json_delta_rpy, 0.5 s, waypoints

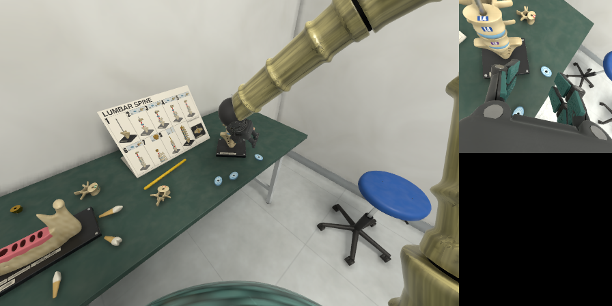R 716 -136 150, 51 -31 -80, -52 -85 -1, 68. Base. Head -6 40. Camera 134 -9 573, 76 -8 -64, -10 -99 0

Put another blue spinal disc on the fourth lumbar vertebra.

{"arm": {"position": {"x": 42.4, "y": -85.9, "z": -74.7}, "rotation": {"roll": -0.2, "pitch": 0.3, "yaw": -25.7}}}
